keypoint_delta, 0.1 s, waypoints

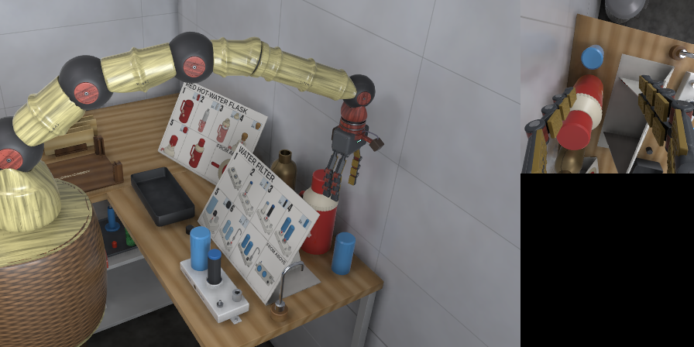R 267 844 1250, 0 100 0, -68 0 -74, 86. Camera 1156, 3 55 84, 100 -5 0

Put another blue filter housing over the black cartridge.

R513520505499500501499500501
